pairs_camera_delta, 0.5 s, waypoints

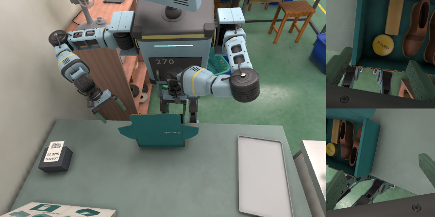R -248 31 963, 52 71 48, -83 55 10, 110. L 62 19 995, 4 79 61, -99 -5 14, 83. Base. Camera 1280, -9 -61 -79

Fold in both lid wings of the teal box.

R: position x=+4 y=+9 z=-24 rotation rx=-16.7 ry=-5.9 rz=-10.8 | L: position x=+46 y=-18 z=-91 rotation rx=-7.2 ry=+9.6 rz=+16.1 grip=+19 | base forward=+0 left=+0 turn_left=+0.0
